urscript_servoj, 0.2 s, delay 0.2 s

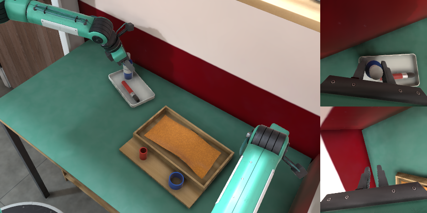R joints 99 48 -96 69 -92 54 -81, 835 -397 158, 61 13 -78, -76 -19 -62, 18. L joints 98 42 -103 91 79 -58 38, 739 218 70, 46 -13 -88, -27 -96 1, 36. Torso joints 505. Base. Camera 258 -565 883, 42 50 -76, 80 -60 5
servoj([1.7218, 0.8377, -1.6753, 1.1989, -1.5999, 0.9447, -1.4150]) # right
rq_move(212) # right
servoj([1.7098, 0.7349, -1.7991, 1.5835, 1.3763, -1.0180, 0.6660]) # left
rq_move(170) # left
set_torso([0.505])
set_base([0.000, 0.000, 0.0000])

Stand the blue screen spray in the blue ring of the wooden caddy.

servoj([1.7220, 0.8386, -1.6752, 1.1999, -1.5999, 0.9447, -1.4148]) # right
servoj([1.7351, 0.7182, -1.7775, 1.5963, 1.4000, -1.0591, 0.6661]) # left
rq_move(182) # left
set_base([0.000, 0.000, -0.0001])
